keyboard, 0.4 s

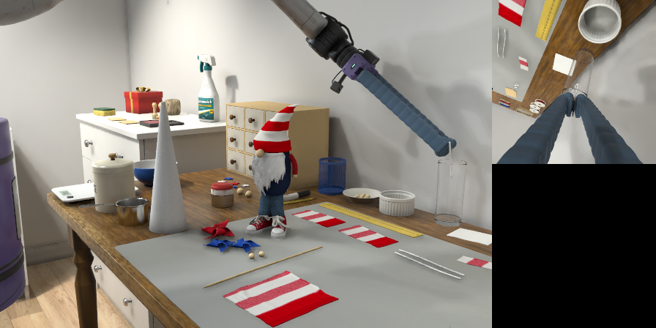R 463 204 1183, 60 62 -51, 56 13 82, 3. Camera 391, 0 20 98, 100 1 0

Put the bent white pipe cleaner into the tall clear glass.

> f3 z15
